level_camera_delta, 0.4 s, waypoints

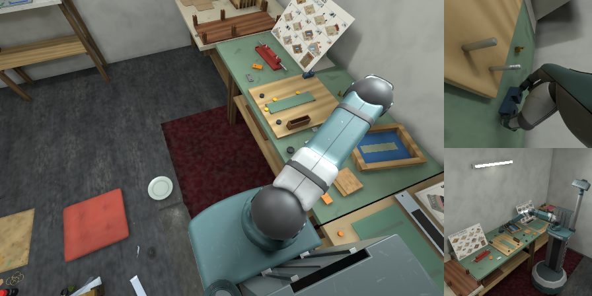R 653 766 657, 55 83 -6, 12 0 99, 35, tips 15 12 124, 15 79 125, 6 44 69. Base. Camera 766, 0 87 50, 100 0 0

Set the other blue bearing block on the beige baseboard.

R501499500504517519485t500505500i501495499m500500499 B500500500
